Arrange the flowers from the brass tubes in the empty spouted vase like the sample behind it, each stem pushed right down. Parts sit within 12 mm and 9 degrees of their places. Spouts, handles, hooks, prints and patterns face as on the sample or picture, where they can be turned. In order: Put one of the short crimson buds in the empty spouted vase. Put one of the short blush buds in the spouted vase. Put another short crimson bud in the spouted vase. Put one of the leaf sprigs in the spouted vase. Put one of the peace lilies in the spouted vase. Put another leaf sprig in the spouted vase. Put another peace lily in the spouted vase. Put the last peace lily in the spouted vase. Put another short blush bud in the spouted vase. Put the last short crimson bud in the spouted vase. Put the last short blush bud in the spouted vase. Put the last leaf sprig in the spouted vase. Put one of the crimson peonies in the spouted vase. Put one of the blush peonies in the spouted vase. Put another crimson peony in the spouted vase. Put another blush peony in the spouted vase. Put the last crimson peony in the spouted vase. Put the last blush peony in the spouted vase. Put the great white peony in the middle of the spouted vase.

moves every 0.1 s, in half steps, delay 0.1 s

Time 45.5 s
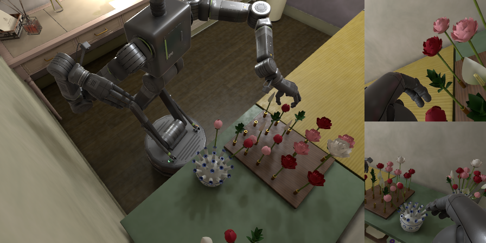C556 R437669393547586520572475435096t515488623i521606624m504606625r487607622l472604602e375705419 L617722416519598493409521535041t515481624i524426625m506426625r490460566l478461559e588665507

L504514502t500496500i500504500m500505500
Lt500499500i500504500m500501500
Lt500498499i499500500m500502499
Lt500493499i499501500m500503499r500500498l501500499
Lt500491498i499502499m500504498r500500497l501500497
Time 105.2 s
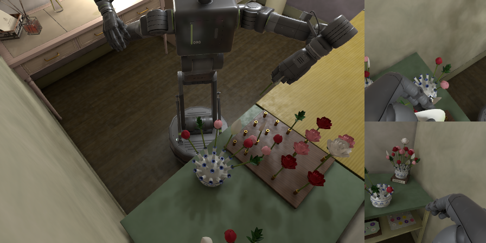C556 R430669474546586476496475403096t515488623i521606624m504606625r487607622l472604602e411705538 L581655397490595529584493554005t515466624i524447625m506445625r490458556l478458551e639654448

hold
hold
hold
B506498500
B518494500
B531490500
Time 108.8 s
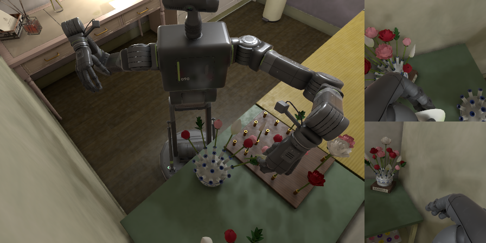C556 R415669414545586476496475403096t515488623i521606624m504606625r487607622l472604602e395705477 L556670322487592538553474581005t516466624i524447625m506445625r490457556l478458551e615655379

L486532475513468488500
L486534475513468488500
L486534475513468488500e477492484
L487534476511468487500
L487534476512470486500
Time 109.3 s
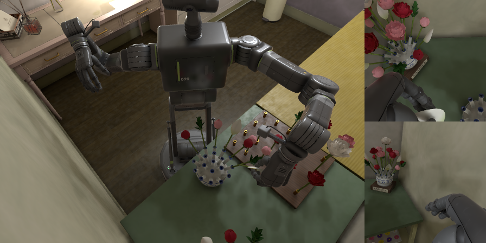C556 R415669414546586476496475403096t515488623i521606624m504606625r487607622l472604602e395705477 L553677317484589544528461588005t516466624i524447625m507445625r490457556l478458551e610654376

L489536477513470487500
L488536479513470487500
L488536479513468484500
L488536479513470484500
L488536479514470485500
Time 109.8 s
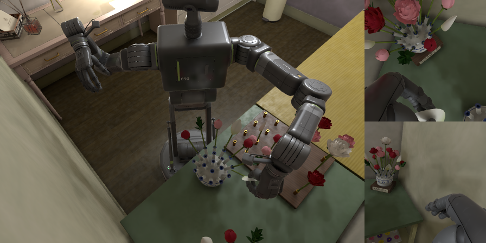C556 R415669414545586476496475403096t515488623i521606624m504606625r487607622l472604602e396705477 L549687311483585549495449586005t516466624i524447625m507445625r490457556l478458551e599653369

L488538479514470485500
L487544478513472484500
L487548478512474486500
L486550479510480489500
L488546483505488494500
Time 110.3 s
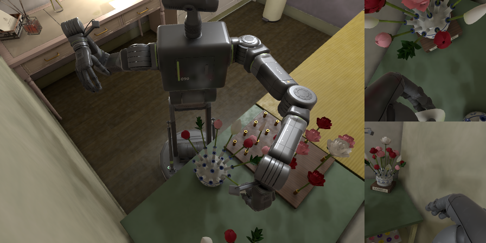C556 R415669414546586476495475403096t515488623i521606624m504606625r487607622l472604602e395705477 L545698305480581555468442575005t516466624i524447625m507445625r490457556l478458551e586656364

L494530490502494496500
L500510496
hold
hold
hold
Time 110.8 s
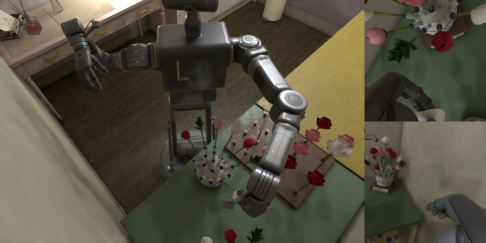C556 R415669414545586476496475403096t515488623i521606624m504606625r487607622l472604602e395705477 L543703303480581555463441572005t516466624i524447625m507445625r490457556l478458551e583658363

hold
hold
L504498500
hold
hold
hold
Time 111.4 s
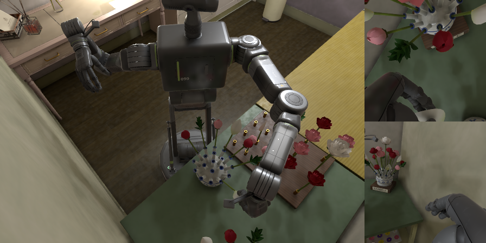C556 R415669414546586476496475403096t515488623i521606624m504606625r487607622l472604602e395705477 L543703304480581555463442572005t516466624i524447625m507445625r490457556l478458551e583658363

L497502501498502499500
L494504504496502496500
L493506505494502495500
L493508505e505494503
L496508507496500498500m499503499e508496502
L500506504498500499500
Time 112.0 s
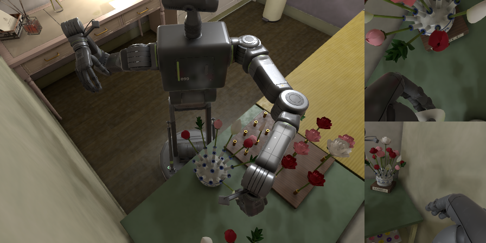C556 R415669414545586476496476403096t515488623i521606624m504606625r487607622l472604602e395706477 L542705304483583553463445575005t516466624i524447625m506445625r490457556l478458551e585657363

L501502503
hold
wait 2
L503500499
L504502500
L504506502
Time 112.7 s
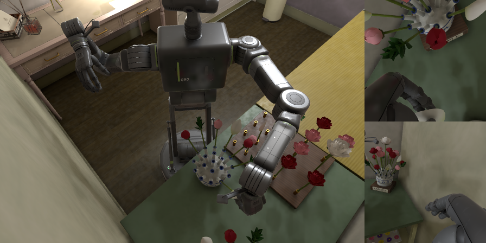C556 R415669414546586476496475403096t515488623i521606624m504606625r487607622l472604602e395705477 L541706305483584552463446575005t516466624i524447625m506445625r490457556l478458551e585658364

L502510505
L498512508
L498512508t500493498
L499508506
hold
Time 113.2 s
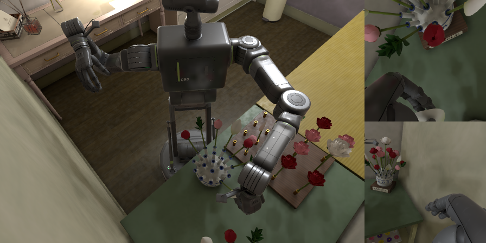C556 R415669414546586476496475403096t515488623i521606624m504606625r487607622l472604602e395705477 L541708306484584552463446575005t515466624i524447625m506445625r490457556l478458551e587659364

hold
hold
L500512509
L497520514
L494524517
L495522515
